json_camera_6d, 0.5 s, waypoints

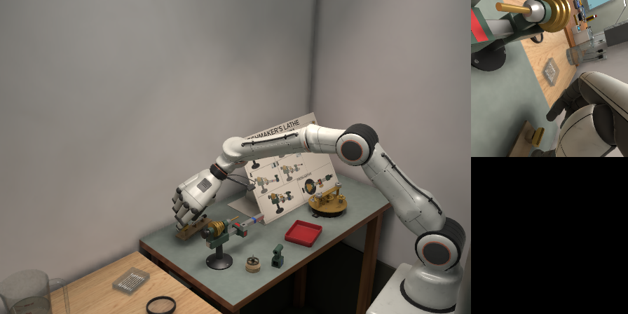R -162 219 1713, -41 67 62, -56 35 -75, 36, tips 22 27 177, 22 105 178, 9 62 105, -14 57 94, -30 55 84. Camera 978, 0 -91 -42
{"arm": {"position": [-0.162, 0.219, 1.713], "rotation": [0.722, 0.652, -0.233, -0.558, 0.349, -0.753], "gripper": 0.036, "thumb": [0.022, 0.027, 0.177], "index": [0.022, 0.105, 0.178], "middle": [0.009, 0.062, 0.105], "ring": [-0.014, 0.057, 0.094], "little": [-0.030, 0.055, 0.084]}}

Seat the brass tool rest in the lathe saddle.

{"arm": {"position": [-0.171, 0.234, 1.726], "rotation": [0.721, 0.653, -0.233, -0.558, 0.348, -0.753], "gripper": 0.021, "thumb": [0.021, 0.036, 0.177], "index": [0.021, 0.094, 0.178], "middle": [0.009, 0.062, 0.105], "ring": [-0.014, 0.057, 0.094], "little": [-0.030, 0.056, 0.084]}}
